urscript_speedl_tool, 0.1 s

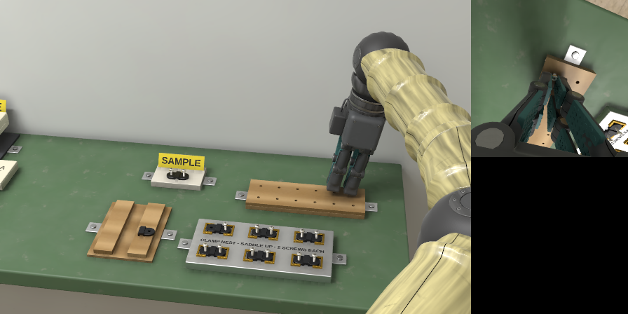R 186 694 1011, -17 99 1, -10 0 -99, 7. Camera 1533, 0 54 84, 100 0 0

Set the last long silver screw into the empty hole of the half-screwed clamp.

speedl(in_tool([-0.011, -0.002, -0.079, 0.00, 0.00, 0.00]), a=5)
rq_move(246)
